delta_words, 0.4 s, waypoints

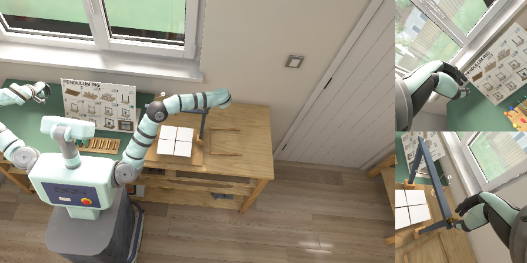R 119 1122 859, 0 100 0, -48 0 88, 18, tips 12 24 104, 20 54 105, 6 55 105. L -629 1065 846, 1 98 17, -7 17 -98, 15, tips 12 -25 104, 20 -53 105, 5 -53 105. Base. Camera 1486, 6 84 54, 100 -7 0

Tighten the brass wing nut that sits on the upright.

R right 2 down 19 near 1 ccw 23 close 1t500500500i500499500m500500499 L right 1 away 1 open 1t500500500m500499500 B500501500
